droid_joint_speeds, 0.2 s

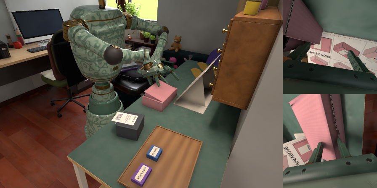R joints 86 9 -105 101 76 -96 40, 472 15 89, 46 0 -89, -89 1 -46, 41. L joints 81 44 -120 113 -1 -66 131, 531 158 77, 86 -25 -45, 27 96 -3, 109. Torso joints 321. Base. Camera 925 -890 629, -45 73 -52, 84 54 2

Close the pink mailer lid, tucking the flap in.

[-0.07, -0.01, -0.06, 0.10, -0.07, -0.02, 0.13, 0.51, 0.00, 0.00, 0.00, 0.00, -0.01, 0.01, 0.00, 0.00, 0.000, 0.000, 0.000, 0.00]
